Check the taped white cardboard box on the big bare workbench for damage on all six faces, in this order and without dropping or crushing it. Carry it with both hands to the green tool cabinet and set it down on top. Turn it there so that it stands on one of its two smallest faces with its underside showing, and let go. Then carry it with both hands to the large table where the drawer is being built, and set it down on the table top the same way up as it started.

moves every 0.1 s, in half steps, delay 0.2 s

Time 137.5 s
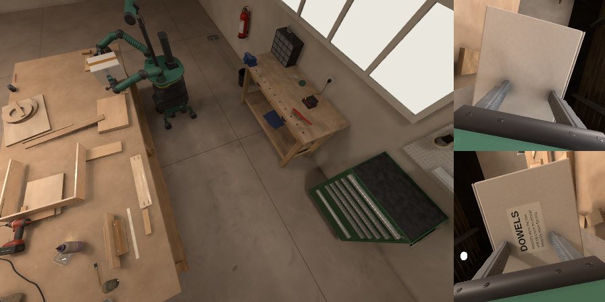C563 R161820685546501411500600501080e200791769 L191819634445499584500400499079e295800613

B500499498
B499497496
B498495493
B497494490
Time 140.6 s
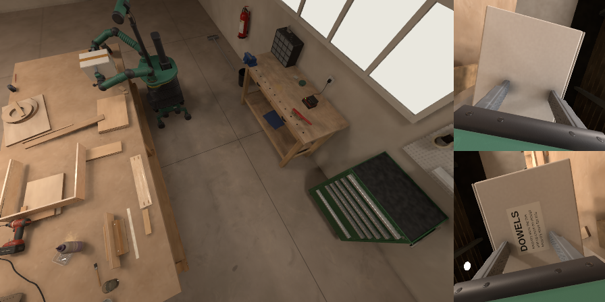C563 R130820696536501407500600501080e178791776 L155820642454499589500400498079e257800611

B538500500
B524500500
B510500500
hold
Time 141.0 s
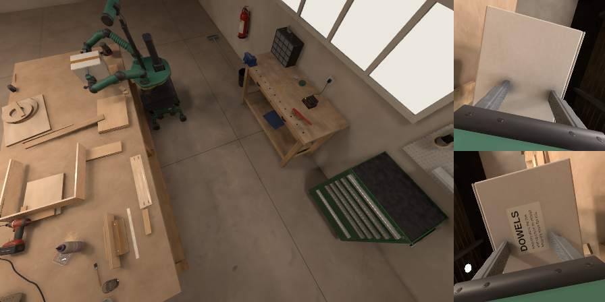C563 R114821689536501407500600501080e163791769 L138820635454499589499400498079e242800604

R527478478
hold
hold
hold
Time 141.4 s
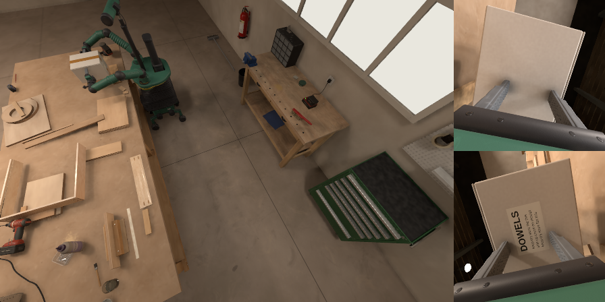C563 R115820689536501407500600501080e163791769 L140819636454499589500400499079e241799604

hold
hold
R513482471498502499500 L488488527497498501500
R497484464496508498500 L471488521497492501500
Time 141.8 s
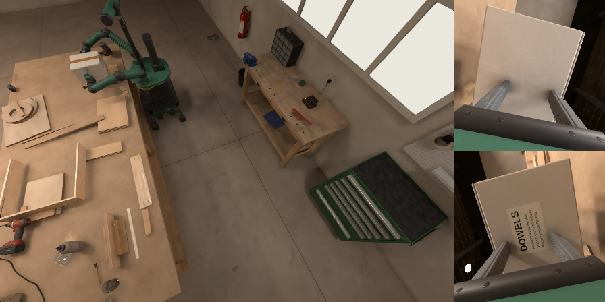C563 R115820689536501407500600501080e163791769 L139819636454499589500400499079e241800604

R476486455496514500500 L453490511497486501500
R458484448496522500500 L435488503497480501500
R446482444498526499500 L423488499498476499500
R444482443498526499500 L421488499498474499500
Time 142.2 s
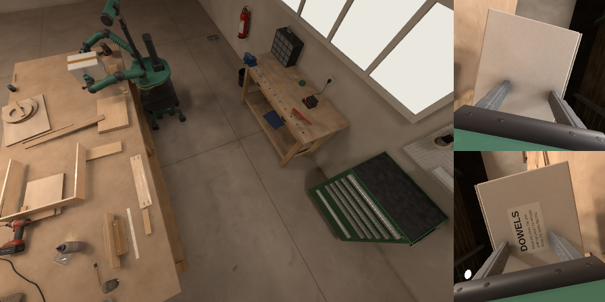C563 R107820685526501403499600501080e162792768 L131820631446499584500400499079e239801604

R447484442496524500500 L420490500497474501500
R447486442496524500500 L420490500497476501500
R451498444496524500500 L426502503498478499500
R459516446496520500500 L435522506497480501500
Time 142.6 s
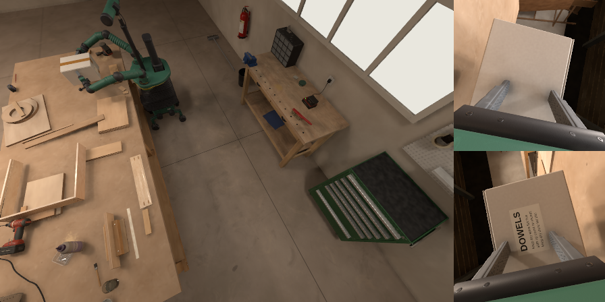C563 R090821679506501400500600501080e159794766 L115820624430499571500400499079e235803605

R470532450497516501500 L444538511497484501500
R477542454498512499500 L453548516498488499500
R485548456496508498500 L460554519498492499500
R491550459496506500500 L465556522497494501500
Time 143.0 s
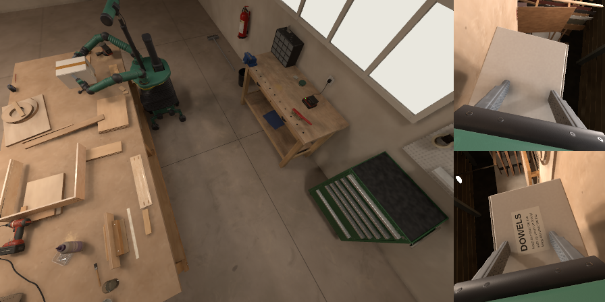C563 R079831674490501401500600501080e156799764 L104830618419499559500400498079e231809603

R499552461497504501500 L471558525497496501500
R506554463497502501500 L478560529497498501500
R514550466 L486556534
R520540467 L492546536
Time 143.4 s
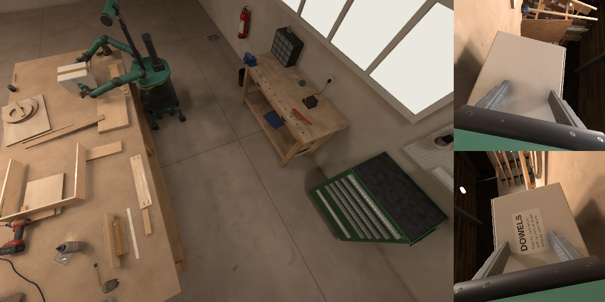C563 R073846672483501402500600501080e151807763 L098846615415499553500400498079e227818601

R522528468 L494532537
R523516469 L494520540
R523504469 L496510541
R524496468 L496502541
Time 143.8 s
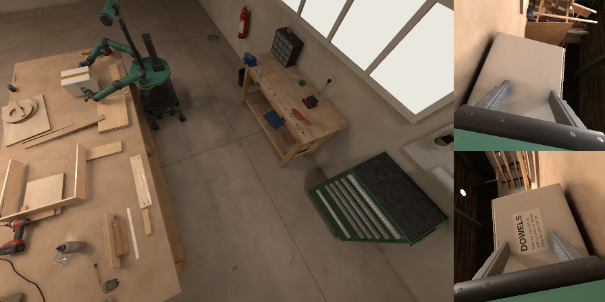C563 R072857672482501402500600501080e148814763 L098856615415500553500400499079e226825600

R524492468 L494496540
R524490468 L494496540
R522492467497494501500 L494500537
R522494467 L494502537
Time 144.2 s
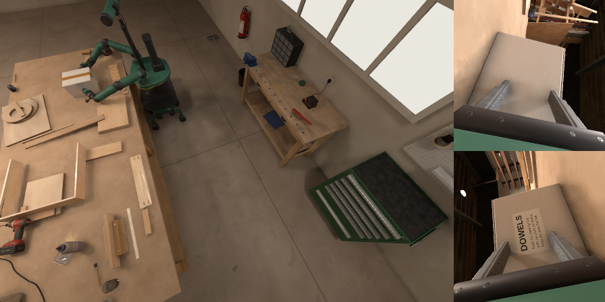C563 R073859672482501402501600501080e147816763 L098858615415500553499400499079e226826599

L494504537
hold
hold
R513492484 L502502517
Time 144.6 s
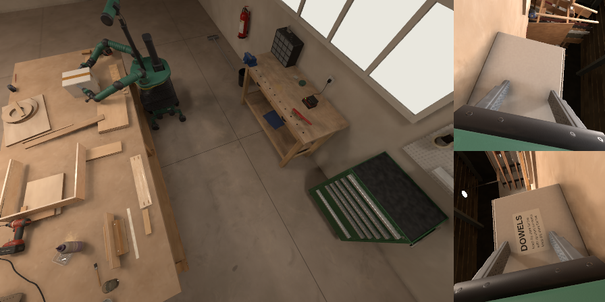C563 R073859672481500402501600500080e147816763 L098858615415500552499400499079e225826600

R507484504 L512496499
R500458525 L522468480
R499428545 L533432463
R509410543499496502500 L537410474500504500500
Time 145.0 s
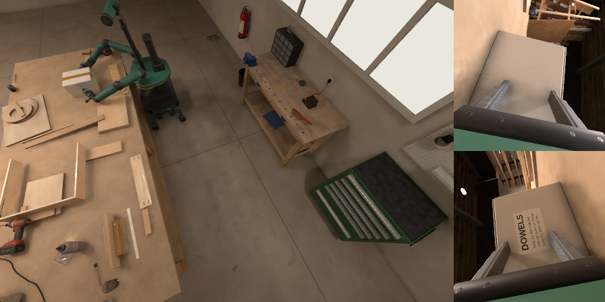C563 R072856674484500401501600500080e148815764 L100856614416500555500400499080e226825600

R520406534 L536404492
R529406527500494500500 L539406503500506500500
R536408531500492500500 L547408505499506502500
R545412538500490500500 L558412506499508502500
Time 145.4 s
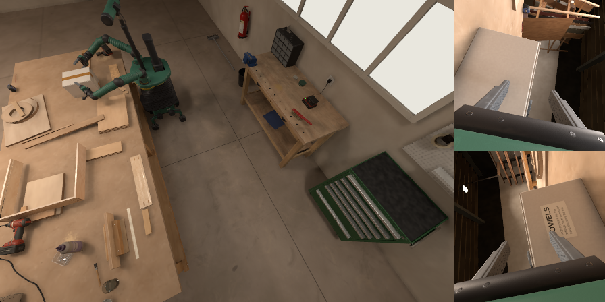C563 R075837682486500401500600500080e154803768 L107837611418500557499400499080e233812601

R551420545499490502500 L566420508500510500500
R551436548499490502500 L569436507500512500500
R550452547500490500500 L568452505501512503500
R542468541500490500500 L558466502501510503500
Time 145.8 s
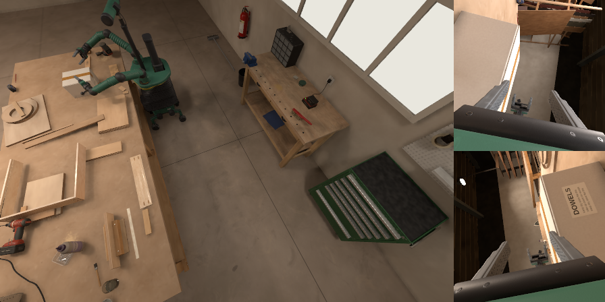C563 R085821691492500400500600500080e162792773 L120821612421501562499400500080e242801603

R531480530500492500500 L545478501500508500500
R517490516498494499500 L524490502
hold
hold
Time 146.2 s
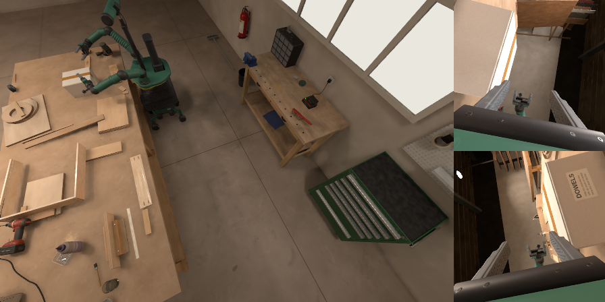C563 R092816697497500400500600500080e166788775 L130816612424501566499400500080e248797604

R502498501 L502496501
hold
hold
hold
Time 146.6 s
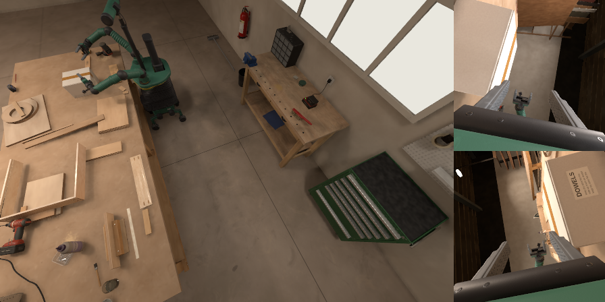C563 R092816697498500400500600500080e166789775 L130816612425500566499400500080e248797604

hold
hold
hold
hold
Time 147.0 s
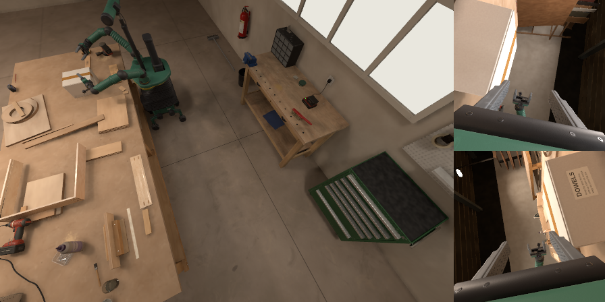C563 R092816697498500400500600500080e166789775 L130816612425500566499400500080e248797604

hold
hold
hold
hold
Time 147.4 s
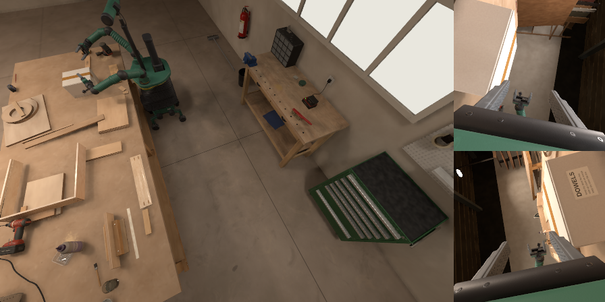C563 R092816697498500400500600500080e166789775 L130816612425500566499400500080e248797604

done
